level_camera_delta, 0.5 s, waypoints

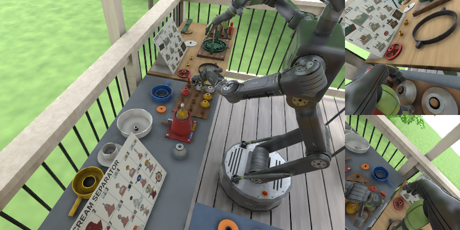R 254 574 1180, 1 100 -1, -99 1 14, 96, tips 15 -12 123, 21 106 124, 4 106 125, -13 107 122, -28 104 102. L 177 933 1165, 0 100 1, 44 1 -90, 56, tips 15 -10 125, 24 -81 125, 6 -81 125, -10 -41 65, -22 -39 58. Base. Camera 964, -1 72 69, 100 1 0

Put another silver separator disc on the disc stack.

R500500500500500500500 L500479500500500500497t500498500i500501500m500501500r500501501l500500500
